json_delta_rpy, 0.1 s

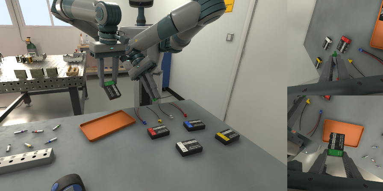R 577 60 190, -8 -15 -99, 89 -45 0, 49. L 527 257 135, 38 58 -71, -4 -76 -64, 14. Camera 1085 414 395, -86 -32 -40, -36 93 1

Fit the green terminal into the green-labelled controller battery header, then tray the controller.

{"right": {"position": {"x": -0.1, "y": -0.4, "z": 0.0}, "grip": 0.31}, "left": {"position": {"x": -2.4, "y": -22.3, "z": 3.5}, "rotation": {"roll": 1.8, "pitch": 0.9, "yaw": -2.6}, "grip": 0.00}}
